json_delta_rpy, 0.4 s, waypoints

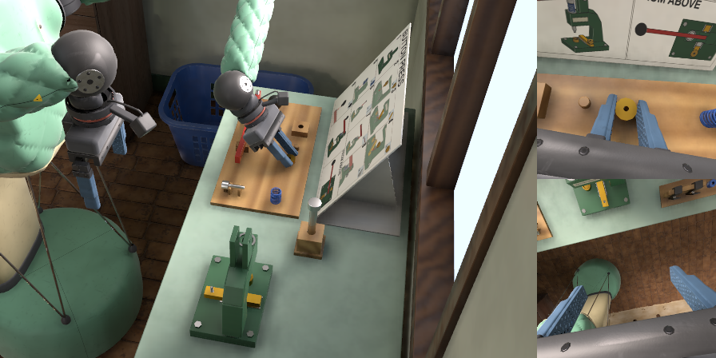R 504 -465 371, 0 0 -100, 0 -100 0, 110. L 735 -19 31, 66 -12 -74, -17 -98 0, 27. Base. Camera 870 -1140 1122, -11 69 -72, 98 19 3

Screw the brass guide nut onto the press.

{"right": {"position": {"x": -0.4, "y": 0.8, "z": 0.5}, "rotation": {"roll": -0.1, "pitch": -0.1, "yaw": 0.0}}, "left": {"position": {"x": -7.1, "y": -21.0, "z": 34.4}, "rotation": {"roll": 0.0, "pitch": 0.5, "yaw": 0.0}, "grip": 0.00}, "base": {"forward": 0.1, "left": 0.0, "turn_left": 0.0}}
